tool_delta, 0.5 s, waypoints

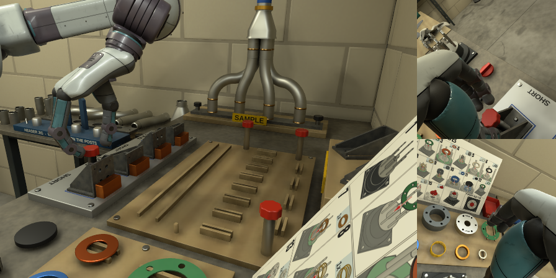R -342 -27 210, 0 100 0, 70 0 -71, 119, tips 21 -14 152, 30 130 154, 6 130 155. L -213 192 523, 0 100 2, 67 -2 74, 37, tips 22 -29 153, 33 -86 155, 9 -87 155. Base. Camera 295, 1 33 94, 100 -2 0

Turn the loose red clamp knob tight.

R499500501 L500499500502499416500t500500500i500501500m500500500 B500500500
